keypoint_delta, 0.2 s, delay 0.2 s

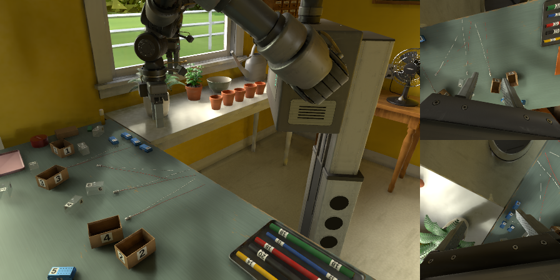R -162 313 1319, 0 100 0, -9 0 -100, 110. L -150 336 786, 1 100 0, 34 0 -94, 51. Base. Camera 654, 0 46 89, 100 -1 0

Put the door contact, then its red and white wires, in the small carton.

R501500500 L435608455500499530497500468 B500500500
